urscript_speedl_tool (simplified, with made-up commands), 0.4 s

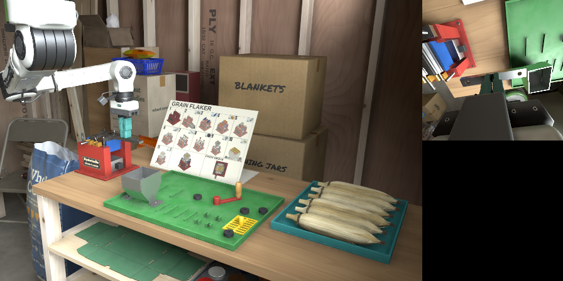R -303 352 1317, 0 100 -1, 85 -1 -53, 7. Base. Camera 544, 0 27 96, 100 -2 0

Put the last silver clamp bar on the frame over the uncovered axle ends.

speedl(in_tool([0.004, -0.221, -0.043, 0.00, 0.00, 0.00]), a=5)
rq_move(254)
set_base([0.000, 0.000, 0.000])
